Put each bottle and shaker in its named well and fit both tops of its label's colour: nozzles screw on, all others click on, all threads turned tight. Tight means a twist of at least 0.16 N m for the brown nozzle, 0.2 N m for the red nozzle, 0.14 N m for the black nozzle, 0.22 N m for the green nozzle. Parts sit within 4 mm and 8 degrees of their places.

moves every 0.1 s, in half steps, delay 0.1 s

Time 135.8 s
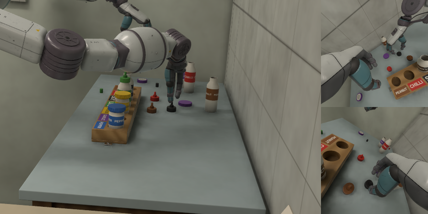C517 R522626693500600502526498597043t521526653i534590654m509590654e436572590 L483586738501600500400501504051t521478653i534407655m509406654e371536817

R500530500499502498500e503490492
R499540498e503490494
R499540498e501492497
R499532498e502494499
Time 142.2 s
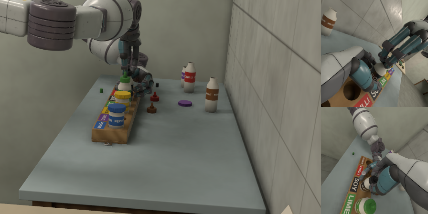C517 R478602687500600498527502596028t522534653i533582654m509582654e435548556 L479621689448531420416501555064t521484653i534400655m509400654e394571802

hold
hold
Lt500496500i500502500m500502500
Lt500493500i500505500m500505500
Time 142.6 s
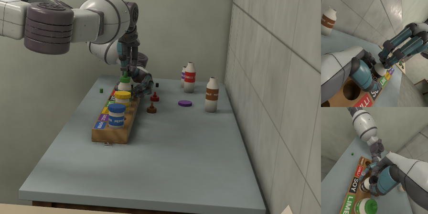C517 R478603688502600501527498596028t522534653i533582654m509582654e434549554 L479621689448531420416501555064t521484653i534400655m509400654e394571802

Lt500490500i500509500m500508500
Lt500489500i500510500m500510500
Lt500491500i500511500m500511500
Lt500500499i500501500m499500500
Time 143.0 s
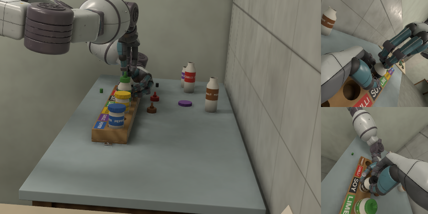C517 R478603687502600501527498596028t521534653i533582654m509582654e434549554 L479621689448531420416501555045t521474653i534409655m509409654e394571802

R500502500 Lt500496499i499500499m500499499
Lt501491498i499502498m500501498
Li499503499
Lt501489498i500506499m500505499
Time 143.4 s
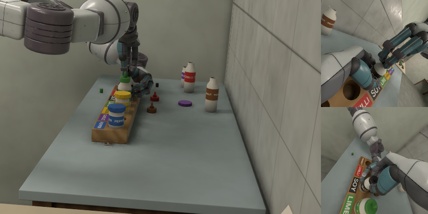C517 R478603687502600501527498596028t521534653i533582654m509582654e434549555 L479621689448531420416501555044t522473653i533410654m509409654e394571802

hold
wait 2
R500502500500520500500t501512497i500495499 Lt501488498i499506499m499505499
R500502500500542500500m499494498 Lt501487498m499506499
R498502501500560500500e499506498 Li499507499
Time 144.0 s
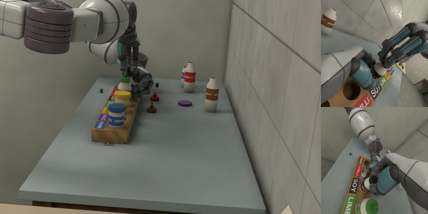C517 R478603687502600501536498593028t521534653i534582654m509582654e434549554 L479621689448531420416501555043t522473653i534410654m509410654e394571802

R499502503500570500500
R499502503499576498500
R501502502497584499500
R500502504497592499500
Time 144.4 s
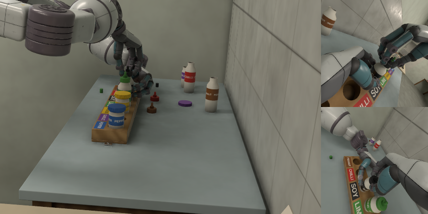C517 R478603687502600500577499564027t521534653i534582655m508582654e435550556 L479621689448531420416501555042t521473653i534410654m509410654e394571802

R500502504497596499500e524512580
R500502504497600499500
R501502502497602499500e522512606
R501502502497602499500e524472611
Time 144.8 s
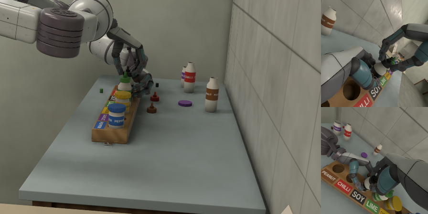C517 R478603688500600499600500498027t521534653i534582655m508582654e438554571 L479621689448531420416501555042t521473653i534410654m509410654e394571802

R501502502496602500500e525430609
R501502502496602500500e520426607
R501502502496602500500e512430604
R503502501496602500500e505416601
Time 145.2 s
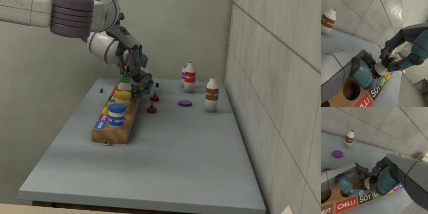C517 R478603688499600499572500431027t521534653i534582655m508582654e442545592 L479621689448531420416501555042t521473653i534410654m509410654e394571802

R504500500496602500500e499412593
R502500499498598501500t501509498i499496499m500496499e495430581
R502500499498580501500t500503500i500499500m500499500e494458562
R502500499498556501500t500499500i500501500m500501500e494480537
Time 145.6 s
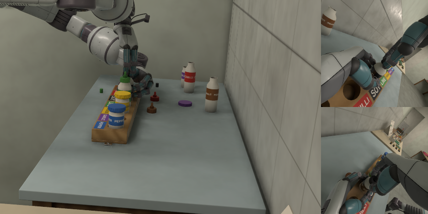C517 R479603688498600499510499400028t521534653i534581655m508582654e442529611 L479621689448531420416501555042t522473653i534410654m509410654e394571802

R502500499498530501500
Ri500502500m500501500
Rt501500500m500501500
Rt501497500i500504500m500504500
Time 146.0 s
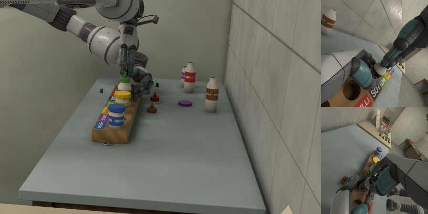C517 R479603688498600498491498400031t520532653i534583655m508583654e441527616 L479621689448531420416501555042t522473653i534410654m509410654e394571802

Rt501494500i500506500m500505500
Rt501494500
Rt500497500m501503500
R500500500500498500500 Lt500486498m500507498
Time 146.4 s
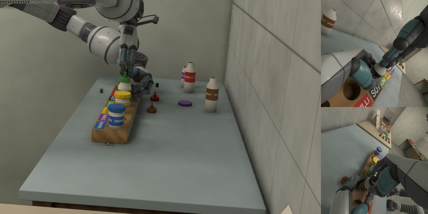C517 R479603688498600498491498400042t521526653i534589655m508588654e441527616 L479621689448531420416501555042t522473653i534410654m509410654e394571802

R500500500500482500500 Lt501478495i499512498m500511497
R499500498502460499500t500501500e503498476 Lt501475494i499513498m500513496
R497498499503432501500e506512456 Lt501473493i499514497m500514496
R497498499503410501500e507524431
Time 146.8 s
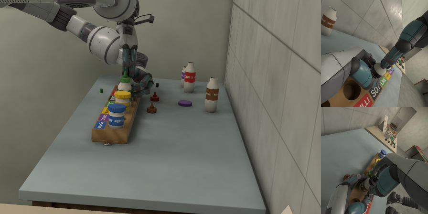C517 R479603688498600498511499401043t521526653i534589655m509589654e442526614 L479621689448531420416501555041t521472653i534411655m509411654e394571802

R499498498502398499500e506522420
R499498498502394499500e502518404
R497498499502392499500e497530395
R497500499504392498500e492536385
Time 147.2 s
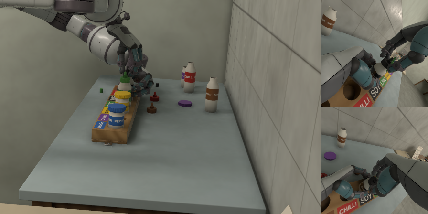C517 R479603688499600497576499435042t521527653i534589655m509589654e443530598 L479621689448531420416501555041t521473653i534412654m509411654e394571802

R499498498504394500500e485530381
R501498497503394501500 Lt502474494m499513496
R502500499503396501500e477498390 L500500500
R500500500505398502500
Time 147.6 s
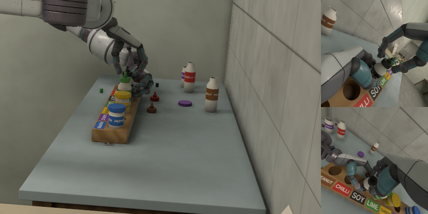C517 R479602688501600497600499508042t521527653i534589655m509589654e441535575 L479621689448531420416501554041t521473653i534412654m509411654e394571802

R500500500505406502500e475496418
R501500497504416503500 Lt502475494i498512498m499512496
R502500499504422503500
R502502499505428504500
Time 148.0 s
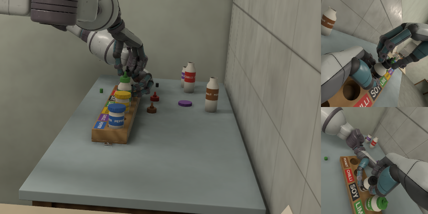C517 R479602687501600498574501568042t521527653i534589655m509589654e437533559 L479621689448531420416501555041t521473653i534411655m509411654e394571802

R503502501504434503500
R503502501504438503500 Lt502476494i499512497
R501502502502438504500e501524506
R501502502502436504500e504550516
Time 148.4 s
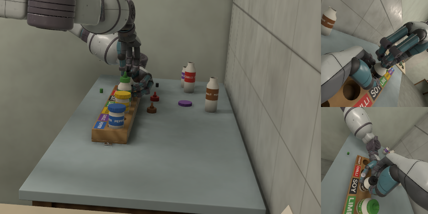C517 R479603688501600499533500594042t521527653i534589655m509589654e436535556 L479621689448531420416501555041t521473653i533411655m509411654e394571802

R501500502501436502500e503586528
R500506500499434503500
R500502500499424503500
R499502503499416503500i500499500m500499500
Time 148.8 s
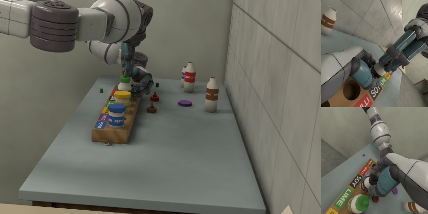C517 R479603687501600500485501599042t521527653i534589655m509589654e436548560 L479621689448531420416501555041t521473653i534412655m509411654e394571802

R499502503499424503500t500504500i500495500m500496500
R499502503497438504500t500507500i500492500m500492500
R498500501496462502500t500510500i500489500m500490500
Rt500510500i499494500m500495500
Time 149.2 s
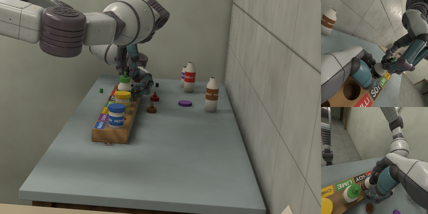C517 R479604688500600500438500578032t522531653i534584655m509584654e439554575 L479621689448531420416501555041t521473653i534412655m509411654e394571802

R499500498498498501500t500499500i499499500m500499500
Rt500507498i499496498m500496498
R500502500500518500500t501517495i499490497m499491496
R501502502500540500500t502527492i498486496m499487495e492494459
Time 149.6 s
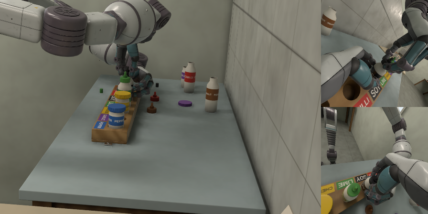C517 R478604688500600499437501577029t521533653i534581655m509582654e439554577 L479621689448531420416501555041t521473653i534411655m509411654e394571802

R502500499500562500500
R502500499500580500500t504526492i498487496m500487495e486466426
R501500497500584500500
R500500500502576499500e487452441 Lt502475494
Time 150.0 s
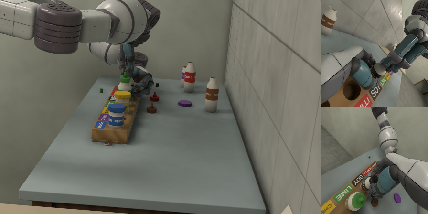C517 R479604688500600498480502598026t521534653i534580654m509581654e438550566 L479621689448531420416501555041t521473653i534411655m509411654e394571802

R500500500502570499500m499487496
R502500499502568499500e492464468
R500500500502568499500e491508478
R500500500502570499500e491544487
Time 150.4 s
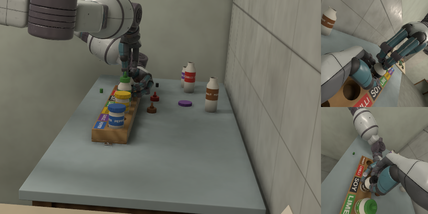C517 R479604688499600499531501595026t521534653i534580654m509581654e436541557 L479621689448531420416501555041t522472653i534411655m509411654e394571802

R502500499499572498500e496540502
R502500499499576498500
R501500502499578498500
R501502502497586499500e516506548
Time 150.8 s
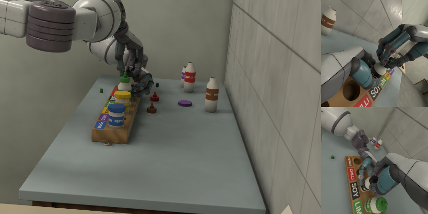C517 R479604688499600500576501565026t522534653i534580654m509581654e435548556 L479621689448531420416500555041t522472653i534411655m509411654e394571802

R503502501497598499500
R503500501497606499500e524508589
R500500500497606499500
R500502500496606500500e521514609
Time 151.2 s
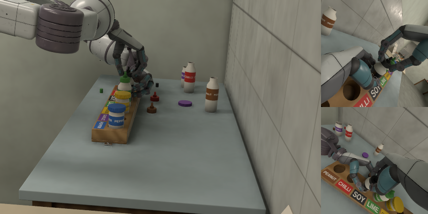C517 R479604688499600502600501500026t522534653i534580654m509581654e438551569 L479621689448531420416500555041t522472653i534411655m509411654e394571802

R498502501496608500500e523474612
R500500500494608501500e523424612
R502500499494608501500e515420607
R500500500496606502500e508422602
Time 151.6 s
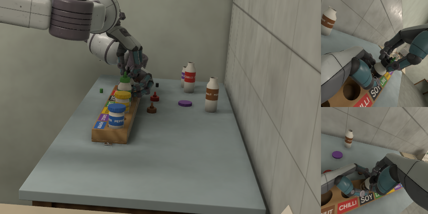C517 R479604688500600503570502429026t522534653i534580654m509580654e442546590 L479621689448531420416500555041t522472653i533411655m509411654e394571802

R499500498496606502500e502420594
R501500497496596502500t501513497i499493499m500494498e497432576
R500500500496576502500t500499500i500499500m500499500e495460555 Lt500475493m500513496
R500498500499548503500i500501500m500501500e497480533
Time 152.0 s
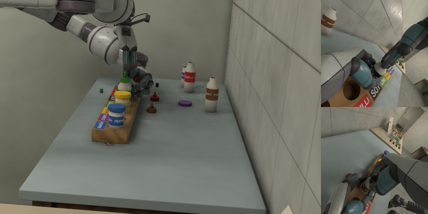C517 R479604688502600501506501400026t521533653i534580655m509581654e442531609 L479621689448531420416500555041t522472653i534411655m509411654e394571802

R500500500499522503500
Rt501501500i500502500m500501500
R499500498t501500500i500502500m500501500
Rt501496500i500506500m500506500
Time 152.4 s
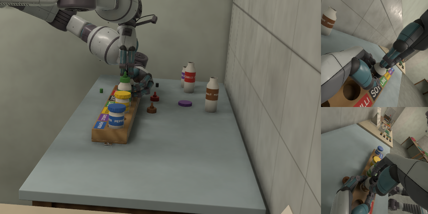C517 R479604687501600501491501400031t521531653i534581655m509582655e442529613 L479621689448531420416500555041t521472653i534411655m509411654e394571802

Rt501494500i500507500m500508500
Rm500506500
Rt500498500i499503500
R500500500500492500500t500501500
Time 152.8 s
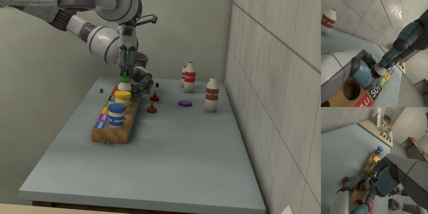C517 R479604687501600501491501400043t521525653i534588655m509589655e442529613 L479621689448531420416501555041t521472653i534411654m509411654e394571802

R500500500500472500500
R500498500500448500500e502498470
R500498500500422500500e504516448
R499498503503402501500e504522426
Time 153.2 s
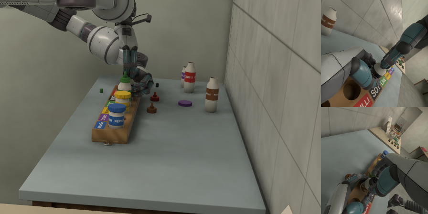C517 R479604687500600501518501402042t522526653i533589655m509589655e442528610 L479621689448531420416501555041t521472653i534411654m509411654e394571802

R500498500502392499500e502516413
R500496500502390499500e498526402
R498500501502390499500e493544391
R500498500502392499500
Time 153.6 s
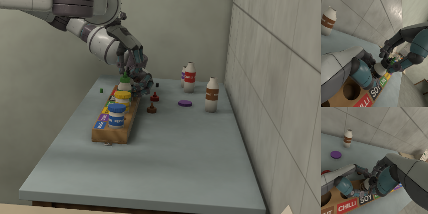C517 R479603688499600500582501443042t522527653i533589655m509589655e443532593 L479621689448531420416501555041t521472653i534411654m509411654e394571802

R500498500502392499500
R498496501503392501500e478488394
R497500499504394503500e475492400
R499500498505400502500
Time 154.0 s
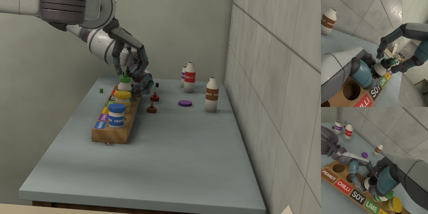C517 R479603688499600498598501519042t522527653i533589655m509589655e440534572 L479621689448531420416501554041t521472653i534411654m509411654e394571802

R501500497505412502500e479498434
R502502499504424500500
R501500502503430501500
R499502503504432503500e493502483
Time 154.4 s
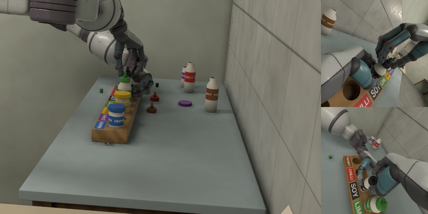C517 R479603688500600498568501573042t522527653i533589655m509589655e437532558 L479621689448531420416501555041t521472653i534411654m509411654e394571802

R503500501504434503500
R502500499504436503500 Lt502474494
R502500499502436504500
R501502502501434502500e502582521
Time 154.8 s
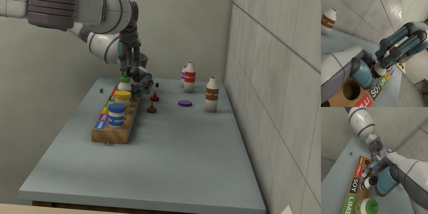C517 R479603688500600499526501596042t522527653i533589655m509589655e436535556 L479621689448531420416501555041t521472653i534411654m509411654e394571802

R501502502501432502500e501610536
R498504501501430502500e503604553
R500502500499420503500
R500502500499414503500t500502500i500499500m500498500
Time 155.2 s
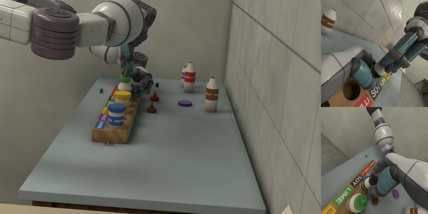C517 R479604688501600500476501597042t522527653i533589655m509589655e436553563 L479621689448531420416501555041t521472653i534411654m509411654e394571802

R499502503499422503500t500505500i500495500m500495500
R499504503498438501500t500509500i500492500m500492500
R498502501498464501500t500511500i500490500m500490500
Rt500503499i500499499m500498499
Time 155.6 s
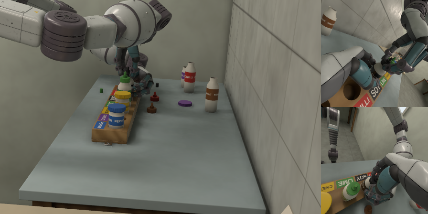C517 R479604688501600500431500572031t522532653i533583655m509584655e439557579 L479621689448531420416501555041t521472653i534411654m509411654e394571802

Rt500511497i499496499m500496498
R500500500498502501500t501521493i499492497m500492496
R501500502498520501500t502526492i499489497m500488496e499494480
R501500502500544500500t502524493i499489497 Lt502475494i499511498
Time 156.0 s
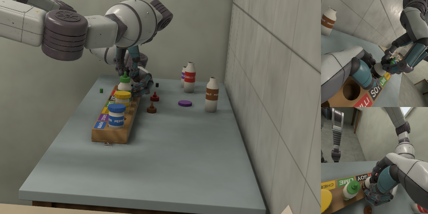C517 R479604688500600499431500572027t522535653i534582654m509583654e439557581 L479621689448531420416501555041t521473653i534412654m509411654e394571802

R499498498500566500500t503524493i498488497m499487495
R499498498500582500500e483480416
R500500500500586500500e484460418
R500498500502580499500
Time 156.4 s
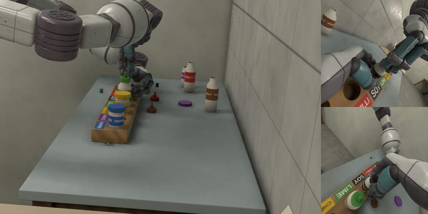C517 R479604688499600498474502597026t522535653i533581654m508582654e437555568 L480621689448531420416501555041t521473653i534411655m509411654e394571802

R500500500502574499500
R500500500502572499500
R500500500502570499500e491494473
R500500500501570497500e493512486
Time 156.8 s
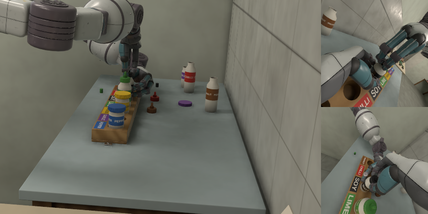C517 R479604688499600499528502596026t522535653i533581654m508582654e435547557 L479621689448531420416501555041t521473653i534411655m509411654e394571802

R500500500499572498500
R503500501499576498500
R503500501499578498500
R501500502499584498500
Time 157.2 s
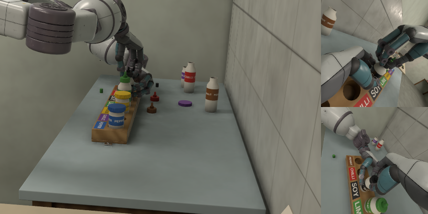C517 R479604688498600500574501568026t522535653i533581654m508582654e435549557 L479621689448531420416500555041t522472653i534411655m509411654e394571802

R500500500499594498500e519510562
R500500500499604498500e524504580 Lt501477494m499512496
R501500502497608499500
R501500502496610500500e521518613
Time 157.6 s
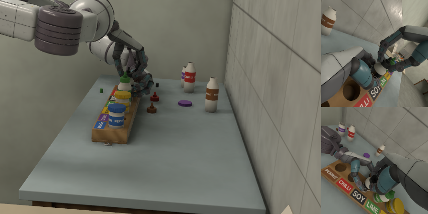C517 R479604688499600502599501514026t522535653i533581654m508582654e438552568 L479621689448531420416500555041t522472653i534411655m509411654e394571802

R500500500496610502500e522482615
R500500500496600500500e522440603 Lt501476494i499513497m499514495
R499498498494580501500e517430584
R499500498494554501500t509525492m500486495e509450556
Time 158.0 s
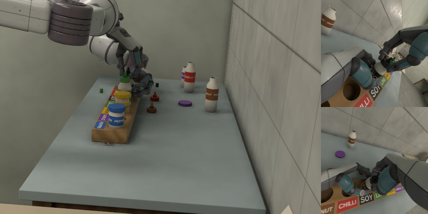C517 R479605688500600503576501435026t515535652i533579654m509583654e442549589 L479621689447531421417500555041t522472653i534410655m509411654e394571802

R501500497496526502500
R501500497t514526492i498493497m499484494
Rt515526492i498493498
hold
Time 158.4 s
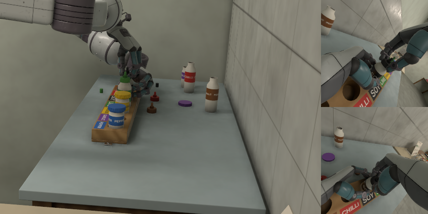C517 R479604688500600501565501424025t513535652i533577653m509584655e443543596 L479621689447531421417500556041t521471653i534410655m508410654e395571802

Rt509515497i499496499m499491497 Lt501486497i499508498m500508497
Rt500501500i500499500m500499500 Lt500499500i500501500m500501500
Rt498499500i500501500m501500500 Lt500501500i500499500m500499500
Rm501500500
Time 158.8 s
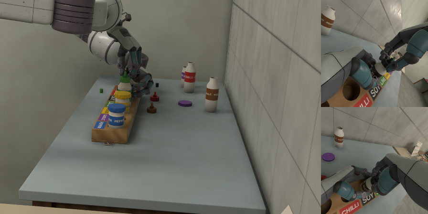C517 R479604688500600501565501424027t514534653i534578654m509585655e443543596 L479621689447531421417500556043t522473653i534409655m509409655e395571802

Rt500500499i500502500m500501500 Lt500501500i500499500m500499500
Rt500500499i500502500 Li500499500
Rt500496500i500505500m500504500 Lt500504500i500495500m500496500
Rt505491500i500510500m500508499 Lt499507500i499495500m500493500
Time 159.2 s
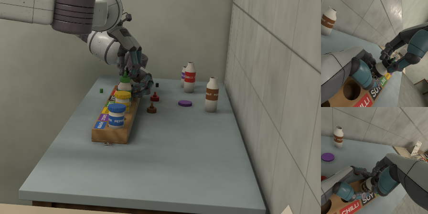C517 R479604688500600501564501423030t513532652i534579654m510587655e443543596 L479621689448531420416501555046t522474653i534408655m509408655e394571802

Rt507491501i500510501 Lm500495500
Rt507495501m499503500 Lt500504500m500499500
Rm499499500 Lt500501500i500500499
Ri500501500
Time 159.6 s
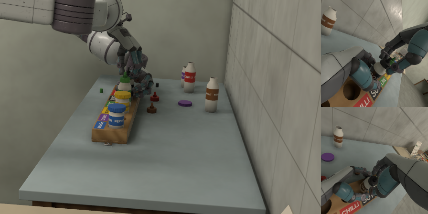C517 R479604688500600501564501423048t519524653i534590654m509594655e443543596 L479621689448531420416501555057t521481653i534403655m509403655e394571802

Rt501501500i500501500m500498500
hold
hold
Rt501500500
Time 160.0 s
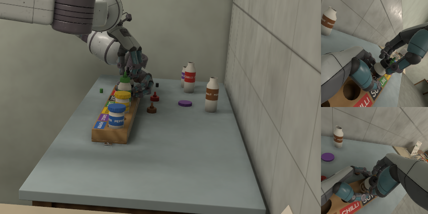C517 R479604688500600501564501423046t520524653i534591654m509591655e443543596 L479621689448531420416501555057t521481653i534404654m509404655e394571802

hold
hold
hold
hold
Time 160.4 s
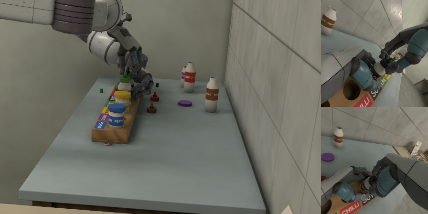C517 R479604688500600501564501423046t521524653i534591654m509591655e443543596 L479621689448531420416501555057t521481653i534404654m509404655e394571802

hold
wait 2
R500496500
R500480500e501482502 L503498505t500504500i500496500m500496499
R500464500500498500500e503456496 L507496510e496504500
